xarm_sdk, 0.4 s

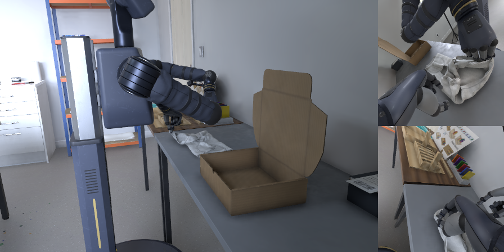R 264 259 45, 0 1 -100, 71 70 0, 0, tips 15 44 121, 17 53 123, 7 45 63, -10 43 56, -22 42 51. L 444 238 94, 0 0 -100, 38 92 0, 18, tips 15 -24 124, 15 -70 126, 7 -44 74, -10 -40 66, -21 -40 59. Base. Camera -38 -1119 433, 27 93 -25, 96 -28 -4
right.set_servo_cartesian([264.2, 258.8, 44.6, 179.7, -0.2, 134.6])
right.set_gripper_position(0)
right.move_thumb(14.7, 44.0, 121.3)
right.move_index(17.1, 52.7, 123.0)
right.move_middle(6.8, 45.0, 63.1)
right.move_ring(-9.8, 43.2, 55.7)
right.move_little(-22.0, 41.8, 50.7)
left.set_servo_cartesian([444.1, 237.8, 94.4, 179.8, 0.2, 157.4])
left.set_gripper_position(163)
left.move_thumb(15.0, -23.7, 124.1)
left.move_index(15.0, -70.4, 125.8)
left.move_middle(6.6, -43.8, 74.3)
left.move_ring(-9.8, -40.1, 66.1)
left.move_little(-21.1, -39.5, 59.0)
base.move(0.0, 0.0, 0.0)

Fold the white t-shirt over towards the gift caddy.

right.set_servo_cartesian([268.3, 260.5, 52.1, 179.8, -0.1, 141.7])
right.move_thumb(19.1, 68.0, 108.0)
right.move_index(21.9, 28.4, 109.4)
right.move_middle(6.8, 44.9, 63.0)
right.move_ring(-9.9, 43.4, 55.6)
right.move_little(-21.4, 41.8, 51.3)
left.set_servo_cartesian([444.0, 237.5, 94.5, 179.8, 0.2, 157.4])
left.set_gripper_position(166)
left.move_thumb(15.0, -23.6, 124.1)
left.move_index(14.9, -70.2, 125.8)
left.move_middle(6.5, -43.9, 74.5)
left.move_ring(-9.8, -39.6, 65.3)
left.move_little(-20.9, -39.5, 59.1)
